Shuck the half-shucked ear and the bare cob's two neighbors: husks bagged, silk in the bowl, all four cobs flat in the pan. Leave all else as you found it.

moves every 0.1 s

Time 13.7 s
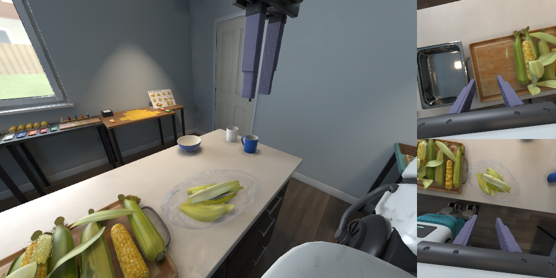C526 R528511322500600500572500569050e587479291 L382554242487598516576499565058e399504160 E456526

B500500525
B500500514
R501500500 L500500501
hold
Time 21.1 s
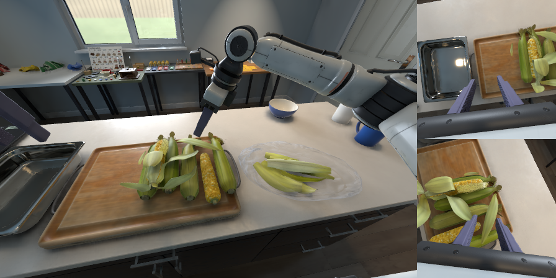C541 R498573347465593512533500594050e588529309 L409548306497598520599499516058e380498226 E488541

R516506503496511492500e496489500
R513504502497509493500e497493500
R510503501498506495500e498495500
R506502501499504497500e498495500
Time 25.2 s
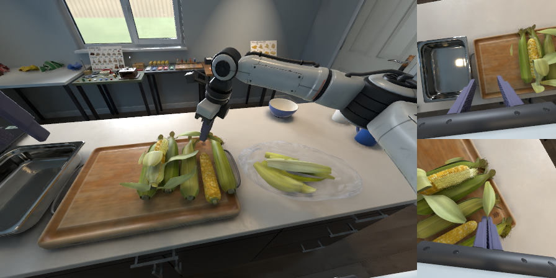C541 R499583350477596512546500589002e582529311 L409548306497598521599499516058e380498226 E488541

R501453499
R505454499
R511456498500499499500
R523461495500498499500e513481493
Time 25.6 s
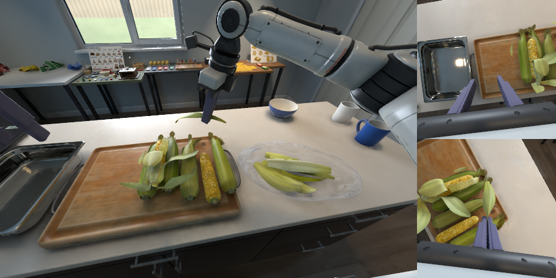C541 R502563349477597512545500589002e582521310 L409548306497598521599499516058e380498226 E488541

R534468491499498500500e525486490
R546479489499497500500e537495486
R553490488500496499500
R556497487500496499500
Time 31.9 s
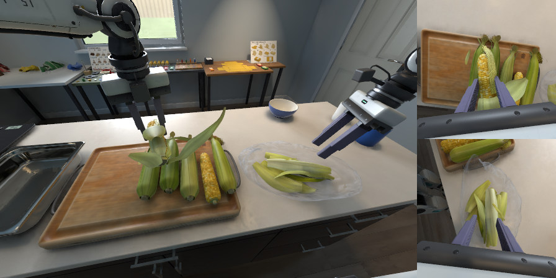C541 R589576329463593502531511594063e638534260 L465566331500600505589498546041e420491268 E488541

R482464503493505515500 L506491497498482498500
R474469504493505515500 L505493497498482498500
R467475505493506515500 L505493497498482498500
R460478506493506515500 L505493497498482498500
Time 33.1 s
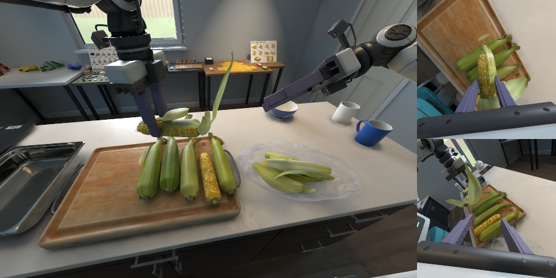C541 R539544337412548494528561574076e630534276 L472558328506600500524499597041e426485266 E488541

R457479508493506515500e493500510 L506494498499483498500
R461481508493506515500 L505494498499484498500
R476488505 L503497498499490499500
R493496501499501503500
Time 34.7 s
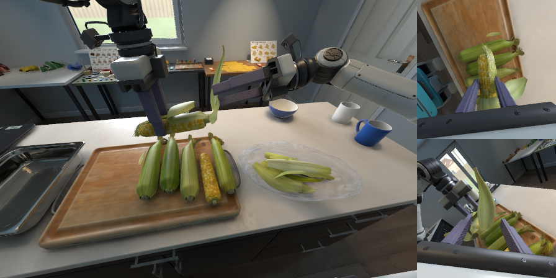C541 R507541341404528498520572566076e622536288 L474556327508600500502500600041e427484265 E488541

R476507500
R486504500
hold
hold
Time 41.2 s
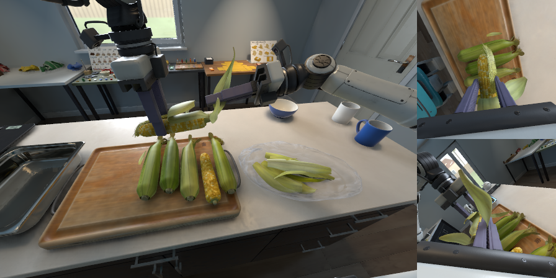C541 R503543338404527498519572567002e621537288 L474556327508600500501500600041e427484265 E488541

R516499484
R514499483 L498500500500500500500
R513499483500500500500
R514499488
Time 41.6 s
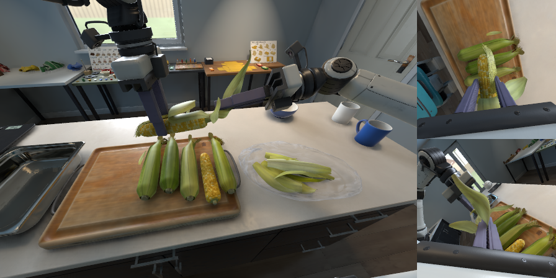C541 R509543331404527499520572567002e627538281 L475556327509600500502500600041e427484265 E488541

R514497494
R514497497
R515496497
R516496498
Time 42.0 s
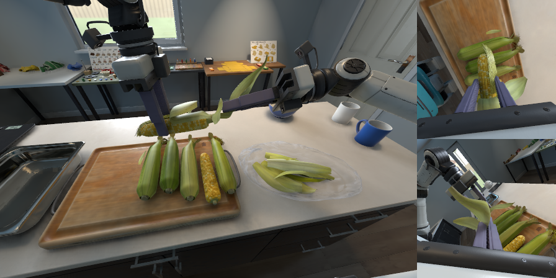C541 R513542329404527499519572567002e630538277 L476556326510600500503500600041e427484265 E488541

R517496498
R518496498
R517495499
R511497498
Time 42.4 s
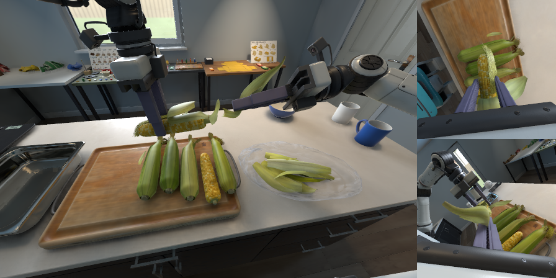C541 R519541329404527499519572567002e632537273 L474556327508600500502500600041e427484265 E488541

R510497497
R510497497
R511497498
R511498498
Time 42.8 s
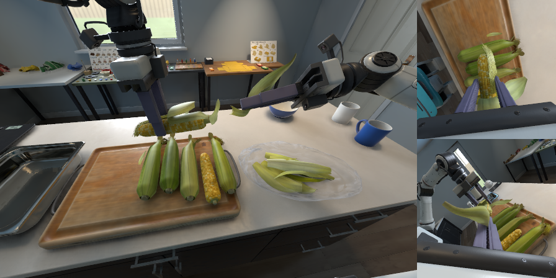C541 R524540328404527498519572567002e634537270 L474556327508600500502500600041e427484265 E488541

R510498498
hold
hold
R500500500
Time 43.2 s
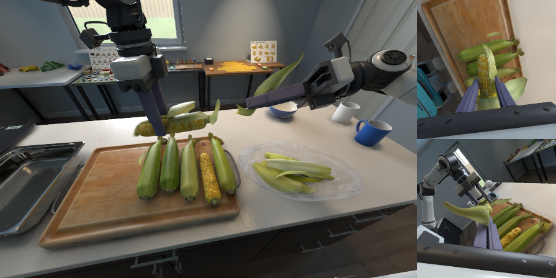C541 R527539327404527498519572567002e634537268 L474556327508600500502500600041e427484265 E488541

hold
R504501499501500499500
R525509498505498494500
R547518497510496488500
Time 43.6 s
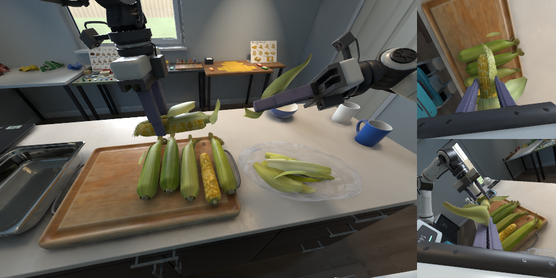C541 R534542327406533498522567571002e635536266 L474556327508600500502500600041e427484265 E488541

R558522496513495485500
R559522496513495485500
R558522496513495485500
R558523496513495485500
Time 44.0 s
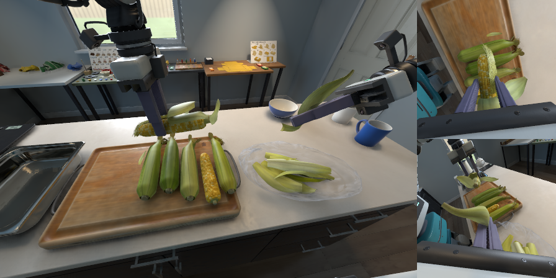C541 R560551325416553501529545584002e639535256 L474556327508600500502500600041e427484265 E488541

R559523497513495485500
R559523498512495484500
R554528498512495484500e504500483
R547535498513495485500e503502480 Le502498498
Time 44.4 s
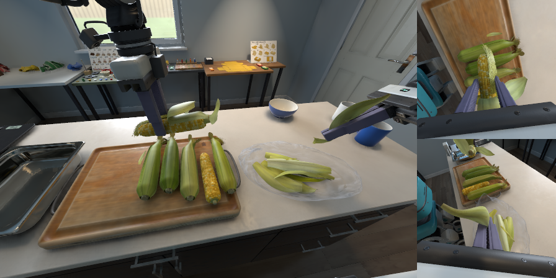C541 R584563324429570507530521593002e641534248 L474556327508600500502500600041e427483265 E488541

R533541498511496486500
R519546499509496488540
R508549500508497490540
R502545500507498492540
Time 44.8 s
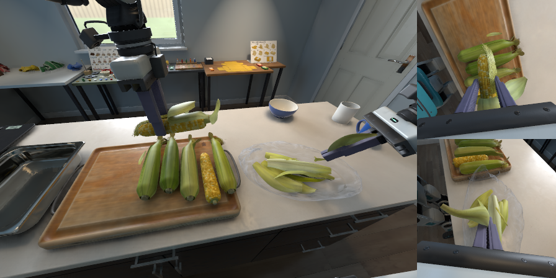C541 R592583324441580514527503596002e642534240 L474556327508600500502500600041e428483264 E488541

R500527499504499495540
R500509500502500498538
hold
R500499500500500500500
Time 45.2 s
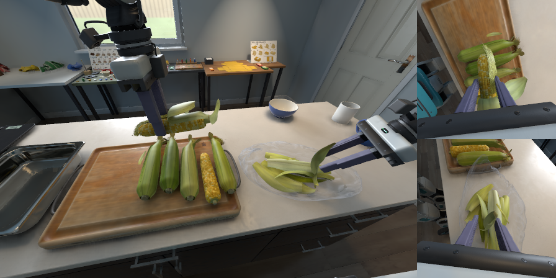C541 R592588324444581516527500596044e642533239 L474556327508600500502500600041e428483264 E488541

hold
hold
hold
hold
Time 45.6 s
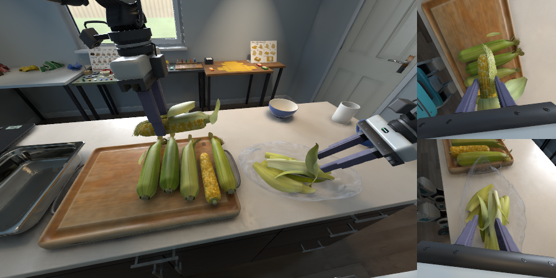C541 R592588324444581516527500596044e642533239 L474556327508600500502500600041e428483264 E488541

hold
hold
hold
hold
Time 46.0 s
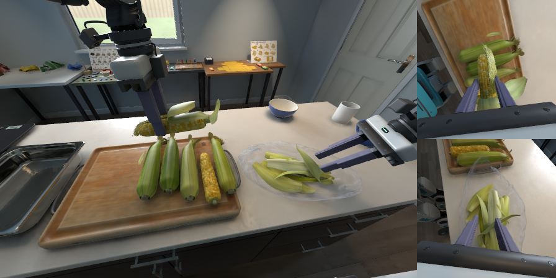C541 R592588324443581516527500596044e642533239 L474556327508600500502500600041e428483264 E488541

hold
hold
R500482500505496503526
R499464500510491507500
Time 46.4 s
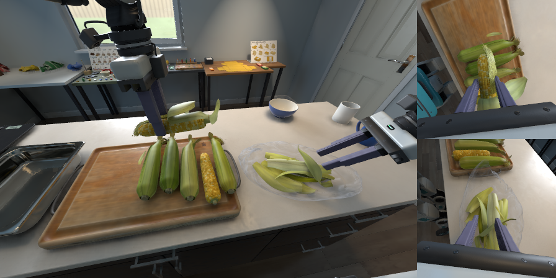C541 R592582324440578518523495597044e642533238 L474556327508600500502500600041e428483264 E488541

R496459499512489508500
R489462499513490508500
R479467499512490508500
R470470498512490508500
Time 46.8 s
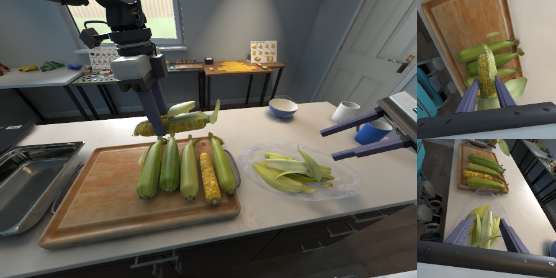C541 R585566323428567521508479597070e642534236 L474556327508600500502500600041e428483264 E488541

R461473498512490508500
R455475497512490508500
R452477496512489509500
R451477495512489509500
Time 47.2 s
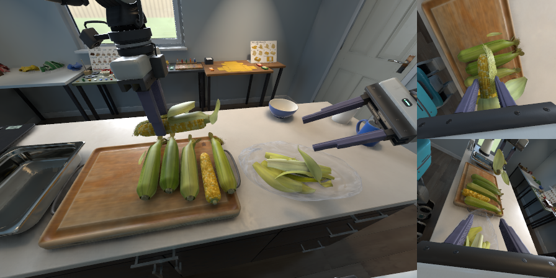C541 R565556322418553519497461592070e642535237 L474556327508600500502500600041e428483264 E488541

R451477496512490508500
R451477496512490508500
R452477495512490509500
R452477495512490509500
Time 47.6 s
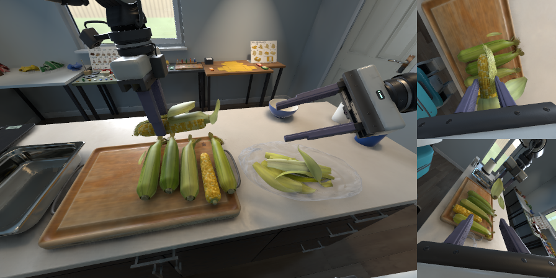C541 R543545320409540515489444582070e641535245 L474556327508600500502500600041e428483264 E488541

R452477495513490508500
R452478495512490508500
R453485497510492507500
R454492498507494505500
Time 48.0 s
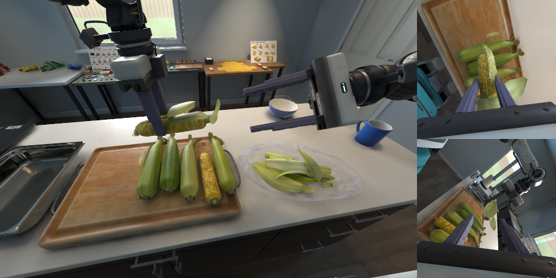C541 R522538318404528507485430570070e638535258 L474556327508600500502500600041e428483264 E488541

R458501500504497503500e489497530
R461508502e488496528 Le499498501
R462511502e486498528
R465510503e486499527
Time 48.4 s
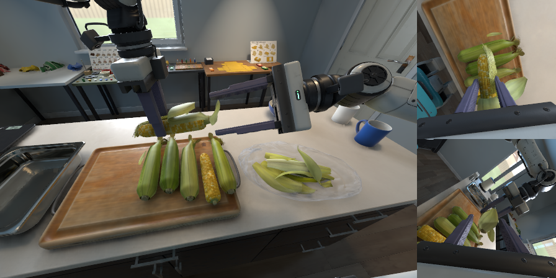C541 R504541319404526506485428568070e633534272 L474557327508600500502500600041e427483264 E488541

R479505502
hold
R501501499 L501499499
R501501500500500500460
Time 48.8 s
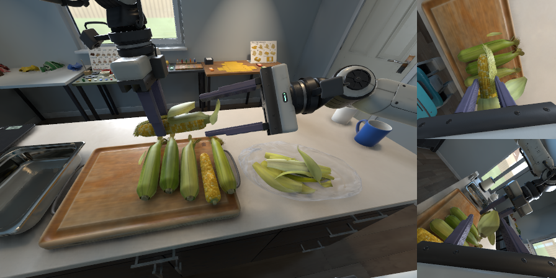C541 R501542319404526506485428568070e630534276 L474556327508600500502500600041e427483264 E488541

R500500500500500500460
R500500500500500500460
hold
R500500500500500500460
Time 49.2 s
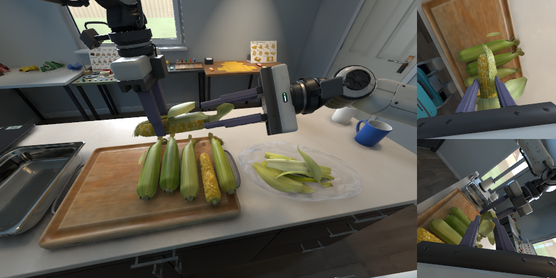C541 R501542319404526506485428568030e630534276 L474556327508600500501500600041e428483264 E488541

R500500500500500500490
R500500500500500500490
R500500500500500500490
R500500500500500500491
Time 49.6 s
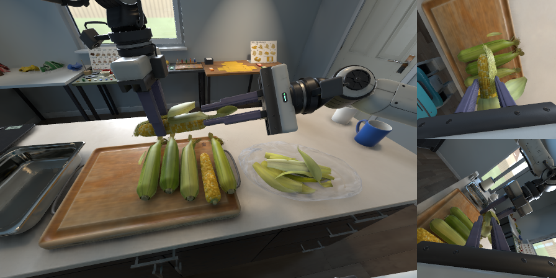C541 R501542319404526506485428568011e630534276 L474556327508600500501500600041e428483264 E488541

R500500500500500500490
R500500500500500500495
hold
hold
R500499500500500500495
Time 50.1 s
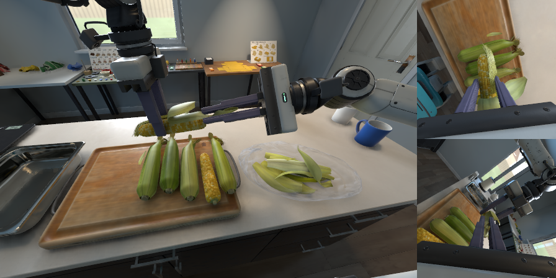C541 R501542319404526506485428568010e630534276 L474556327508600500501500600041e427483264 E488541

R500500499500500500495
R501500500500500500495
R501500500
hold
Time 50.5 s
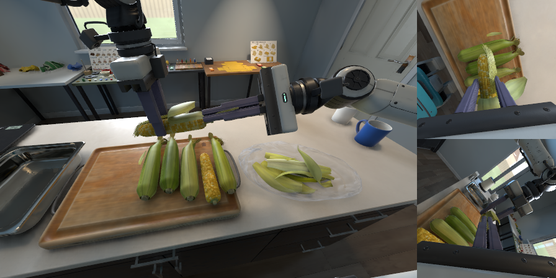C541 R501542319404526506485429568002e630534276 L474556327508600500501500600041e427483264 E488541

R500499500
hold
hold
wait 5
R505500501
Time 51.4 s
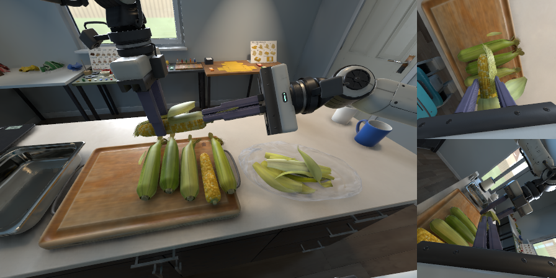C541 R501542319404526506485429568002e630534276 L474556327509600500501500600041e427483264 E488541

R510500502
R512499502
R513499503
R514499503
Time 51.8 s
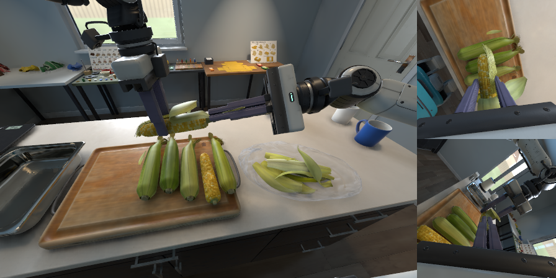C541 R505542320404526505485429568002e631535274 L476556326510600500502500600041e427483264 E488541

R515499503
R517498504
R519497505
R520497505
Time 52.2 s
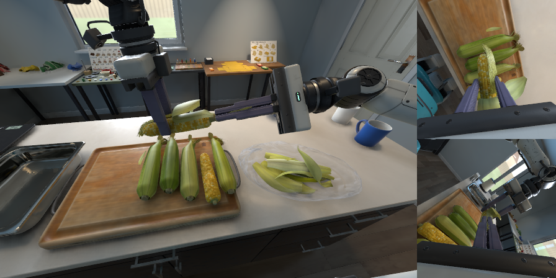C541 R509542320403526505485429568002e633535272 L476556326510600500502500600041e428483264 E488541

R521497505
R515499501
R511500502
R510501502
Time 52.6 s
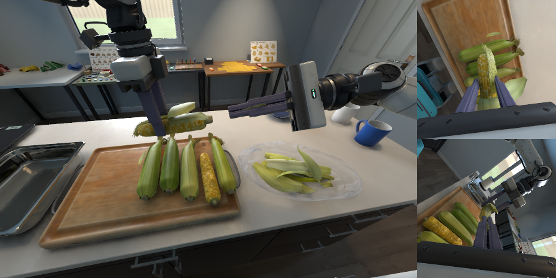C541 R516541322404526506485428568002e635535267 L474556327508600500502500600041e427483264 E488541

R510500502
hold
R502500500
hold
hold
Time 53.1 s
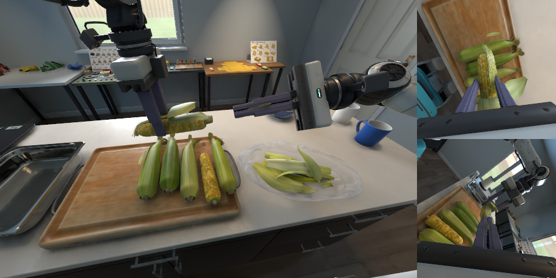C541 R518541322404526506485428568002e636535265 L474556327508600500502500600041e427483264 E488541

R525508503493506495500
R551517507486512491500
R561519508484514490500
R560520508483514489500
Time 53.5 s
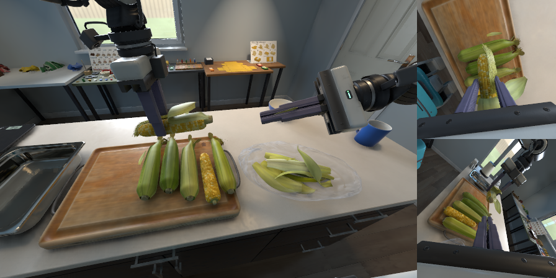C541 R539548325410540516490445583002e639535254 L474556327508600500502500600041e427483264 E488541

R560520508483514489500
R560520507483513489500e504502483
R561520506483513489500e503503490
R560521507483514488500e501502494
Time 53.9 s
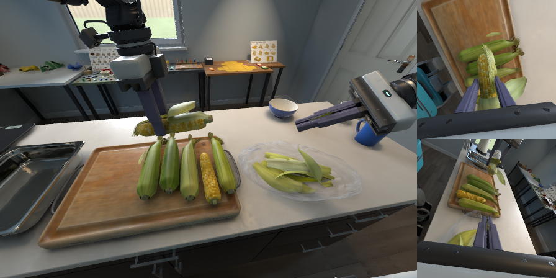C541 R566556328421558521502468595002e641535245 L474556327508600500502500600041e427483264 E488541

R556527506483514488500
R549533505483514489500
R535540503484513490500
R521546502486511491540
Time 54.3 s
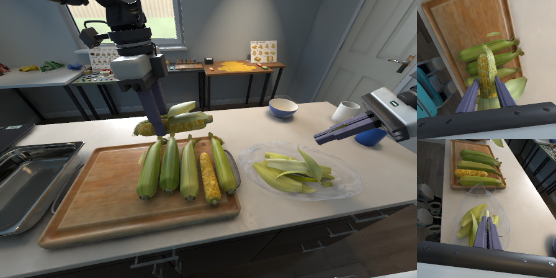C541 R585572330436574519518491598002e641535244 L474556327508600500502500600041e427483264 E488541

R509550501489509492540
R502547501491508493540
R500529500495504496540
R500509500499501499534
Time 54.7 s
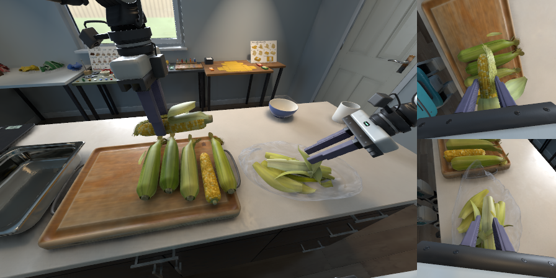C541 R586588330443581515526500597041e641535246 L474556327508600500502500600041e428483264 E488541

hold
hold
hold
hold
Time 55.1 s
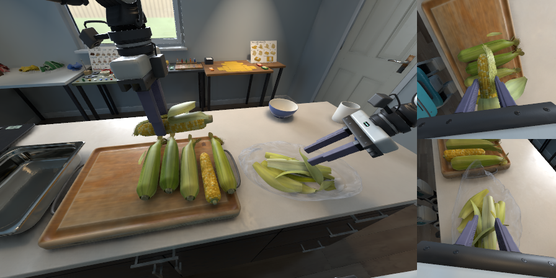C541 R586588330443581516526500597044e641535246 L474556327508600500502500600041e428483264 E488541

hold
hold
R499474500501498506530
R495449500501496512500
R482444499502495515500
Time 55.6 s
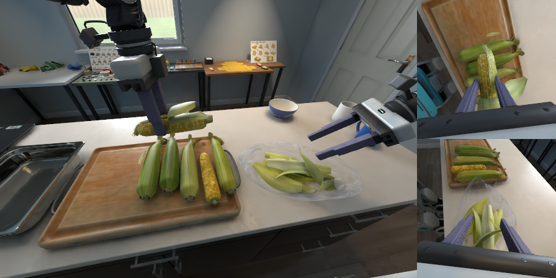C541 R584574330434573515523501597074e641535247 L474556327508600500502500600041e427483264 E488541

R466450498502495515500
R454459497502495513500
R448467497502495512500
R445471496502496512500
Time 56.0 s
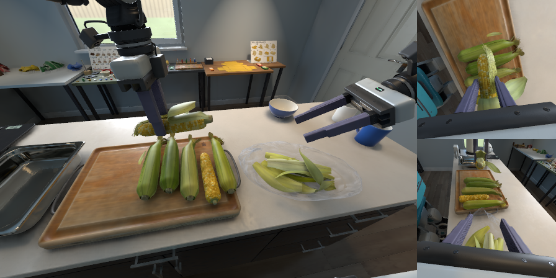C541 R564557329420559511515502599074e640535251 L474556327508600500502500600041e428483264 E488541

R445472496502496512500
R445472496502496512500
R446472497501496512500
R446472497501496512500
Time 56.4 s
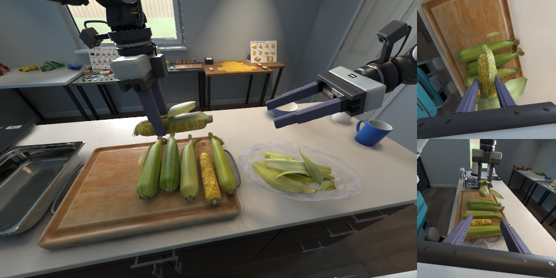C541 R539544327410544507509502600074e638535259 L474556327508600500502500600041e428483264 E488541

R446472497502496512500e491497525 Le498500500
R446473497502497511500e489495526
R447476497502497510500e486495528
R450488498501498507500e486500528
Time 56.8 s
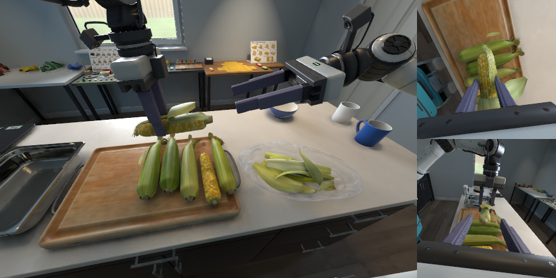C541 R516534326405530503503500600074e633534272 L474556327508600500502500600041e427483264 E488541

R455499500501499504500e483500528
R458507501e483500526
R459510501501500501500e482499525
R459511501e480497525
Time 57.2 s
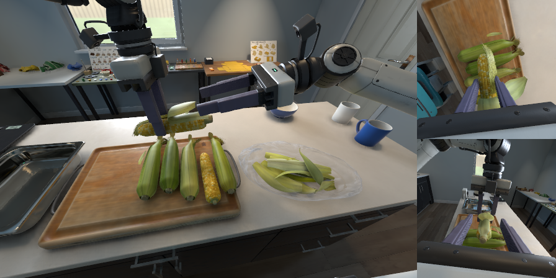C541 R496537326404527502502500600074e625533284 L474556327508600500502500600041e427483264 E488541

R459511501
R459512501
R463511502500501500460
R478507501500501500460
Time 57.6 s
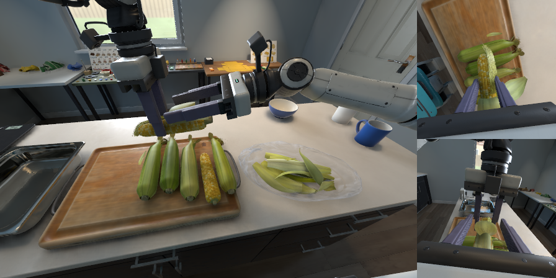C541 R480542326404527502502500600074e614533295 L474557327508600500502500600041e427483264 E488541

R493502500500500500460
hold
R501500500500500500460
R500500500500500500490
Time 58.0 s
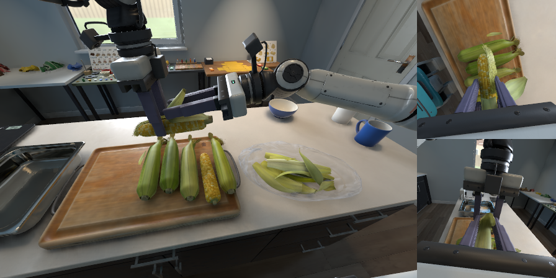C541 R479542327404527502502500600034e613532296 L474556327508600500502500600041e427483264 E488541

R500500500500500500490
R501500500500500500490
R501500500500500500490
R500500500500500500490
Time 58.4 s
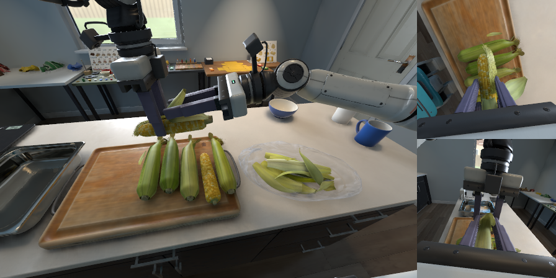C541 R479542327404527502502500600026e613533296 L474556327508600500502500600041e427483264 E488541

R500500500500500500490
R500500500500500500490
R500500500500500500490
R500500500500500500493
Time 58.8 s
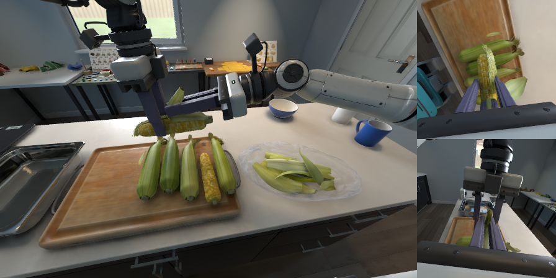C541 R479542327404527502502500600005e613533296 L474556327508600500501500600041e427483264 E488541

R500500500500500500494
hold
R500500500
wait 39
R516499499
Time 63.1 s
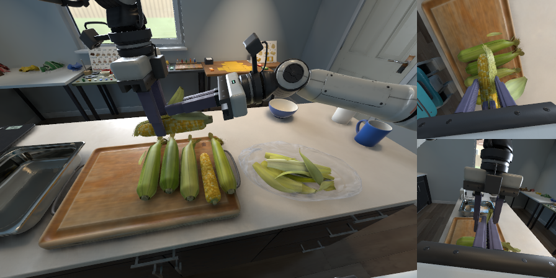C541 R479542327404527502502500600003e613533296 L474556327508600500501500600041e427483264 E488541

R532498499
R540497499e527504474
R540498498
R538498498
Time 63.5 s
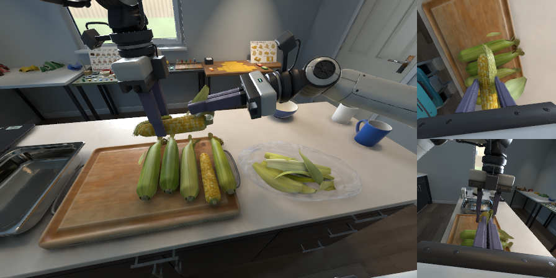C541 R495541326404527503503500600002e623535286 L474557327507600500502500600041e428483265 E488541

R537498498
R538498499
R538498499
R538498499
